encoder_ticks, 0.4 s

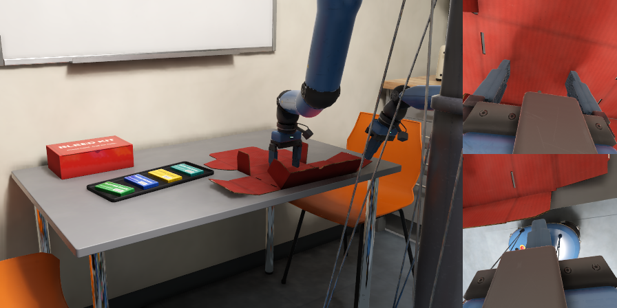R joints 3 -32 116 13 -61 -5, 316 -186 813, 40 17 -90, -1 -98 -19, 0. L joints -26 16 66 -1 -79 25, 492 25 768, 5 0 -100, -1 -100 0, 90. Torso joints 746. Base. Camera -744 1088 1265, 80 -54 -27, -56 -83 0
2086,1678,3372,2194,1350,1995,0,1758,2227,2802,2032,1146,2337,90,746,0,0,2048

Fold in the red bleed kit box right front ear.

2129,1746,3229,2290,1440,1923,0,1759,2269,2667,2033,1237,2324,90,746,0,0,2048
